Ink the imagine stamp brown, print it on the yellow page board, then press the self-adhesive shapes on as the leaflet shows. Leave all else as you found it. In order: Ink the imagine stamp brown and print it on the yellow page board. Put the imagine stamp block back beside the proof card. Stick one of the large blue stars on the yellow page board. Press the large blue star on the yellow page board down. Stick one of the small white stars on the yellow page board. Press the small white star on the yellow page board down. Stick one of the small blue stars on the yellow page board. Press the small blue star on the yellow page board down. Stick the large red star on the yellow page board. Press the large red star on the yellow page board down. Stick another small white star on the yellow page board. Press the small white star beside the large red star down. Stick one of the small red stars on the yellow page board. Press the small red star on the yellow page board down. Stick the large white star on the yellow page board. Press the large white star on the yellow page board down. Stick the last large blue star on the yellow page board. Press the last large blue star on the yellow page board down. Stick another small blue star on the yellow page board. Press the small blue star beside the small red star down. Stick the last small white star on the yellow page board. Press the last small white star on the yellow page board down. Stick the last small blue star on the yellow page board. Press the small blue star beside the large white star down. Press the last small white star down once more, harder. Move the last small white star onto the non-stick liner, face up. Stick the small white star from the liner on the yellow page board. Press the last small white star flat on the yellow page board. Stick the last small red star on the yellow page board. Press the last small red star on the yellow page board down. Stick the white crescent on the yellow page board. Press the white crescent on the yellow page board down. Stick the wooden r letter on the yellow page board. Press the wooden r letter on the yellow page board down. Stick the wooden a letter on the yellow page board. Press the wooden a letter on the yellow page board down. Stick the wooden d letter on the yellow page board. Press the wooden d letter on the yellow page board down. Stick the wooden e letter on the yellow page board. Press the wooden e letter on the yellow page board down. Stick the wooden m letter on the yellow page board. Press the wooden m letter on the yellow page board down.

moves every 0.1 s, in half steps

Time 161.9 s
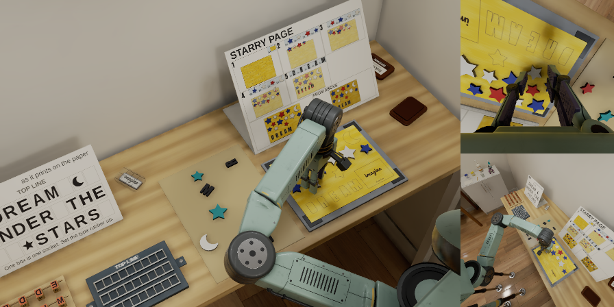C553 R543813462500600500436500423036e500766384

R509502507
R503500503
hold
hold
R500508500
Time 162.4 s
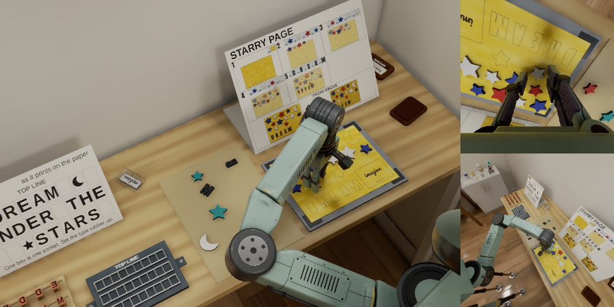C553 R544813463500600500436499423036e500766385

R501514502
R501516502
R502516499
R499512498
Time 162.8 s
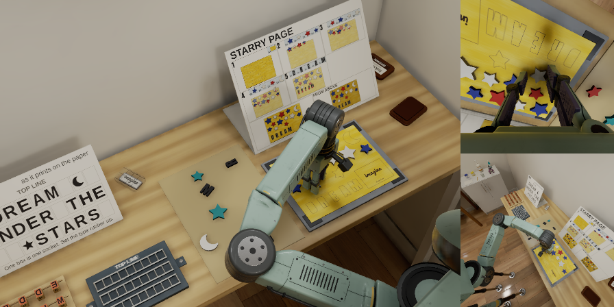C553 R544816463500600500436500423037e500767385

R500508500
hold
hold
hold
R500500500501500497493
